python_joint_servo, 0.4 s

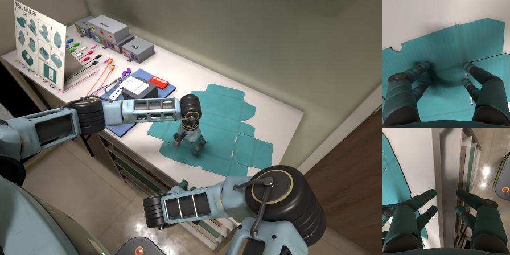R joints 95 1 -136 117 -140 68 135, 366 -14 878, 53 3 -85, -85 -5 -53, 35, tips 19 -25 131, 19 26 131, -19 26 131, -19 -26 131. L joints 56 19 -66 69 -124 88 137, 535 106 887, 1 0 -100, -5 100 0, 59, tips 17 39 131, 19 -36 131, -19 -39 131, -19 40 131. Torso joints 787. Base. Camera 177 -160 1591, 49 36 -80, 62 -78 3
right.servo_j([1.650, 0.010, -2.369, 2.047, -2.440, 1.184, 2.365])
right.gripper.move(0.035)
right.move_thumb(0.019, -0.025, 0.131)
right.move_index(0.019, 0.026, 0.131)
right.move_middle(-0.019, 0.026, 0.131)
right.move_ring(-0.019, -0.026, 0.131)
left.servo_j([0.972, 0.325, -1.153, 1.202, -2.170, 1.531, 2.387])
left.gripper.move(0.059)
left.move_thumb(0.017, 0.039, 0.131)
left.move_index(0.019, -0.036, 0.131)
left.move_middle(-0.019, -0.039, 0.131)
left.move_ring(-0.019, 0.040, 0.131)
torso.move(0.787)
base.move(0.000, 0.000, 0.000)

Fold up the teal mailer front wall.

right.servo_j([1.658, 0.023, -2.366, 2.011, -2.428, 1.149, 2.325])
right.move_index(0.019, 0.025, 0.132)
right.move_middle(-0.019, 0.025, 0.132)
right.move_ring(-0.019, -0.025, 0.132)
left.servo_j([0.964, 0.323, -1.157, 1.190, -2.173, 1.520, 2.388])
left.gripper.move(0.073)
left.move_thumb(0.018, 0.045, 0.131)
left.move_index(0.019, -0.045, 0.131)
left.move_middle(-0.019, -0.045, 0.131)
left.move_ring(-0.019, 0.044, 0.131)
